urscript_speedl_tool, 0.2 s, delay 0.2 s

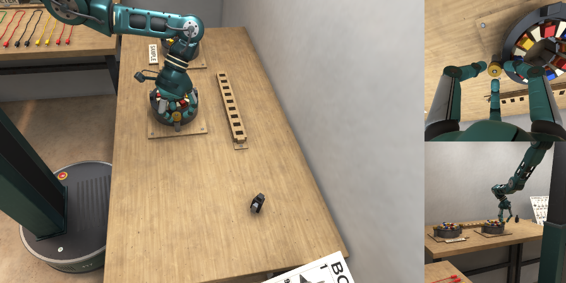R -80 575 562, 0 100 0, 58 0 81, 37, tips 0 -27 152, 23 14 152, -23 13 152. Base. Camera 665, 4 78 62, 100 -5 0

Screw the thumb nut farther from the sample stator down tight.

speedl(in_tool([0.001, 0.001, 0.002, 0.01, 0.01, -2.08]), a=5)
rq_move(190)
set_thumb([0.000, 0.000, 0.000])
set_index([0.000, 0.000, 0.000])
set_middle([0.000, 0.000, 0.000])
set_base([0.000, 0.000, 0.00])
